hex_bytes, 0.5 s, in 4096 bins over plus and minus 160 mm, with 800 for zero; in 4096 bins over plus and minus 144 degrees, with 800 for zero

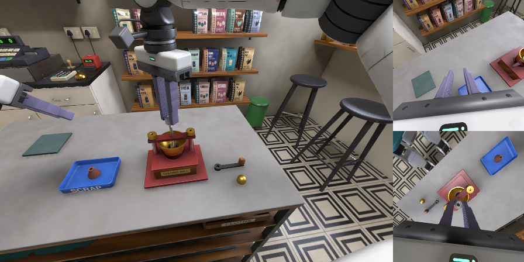R -74 229 346, 0 100 0, -77 0 64, 25. L -384 234 370, 15 79 60, 97 0 -25, 32. Base. Camera 434, 0 63 78, 100 0 0

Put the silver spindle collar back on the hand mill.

7FA7F99E0800800800FFF800800800800800800C01800800800
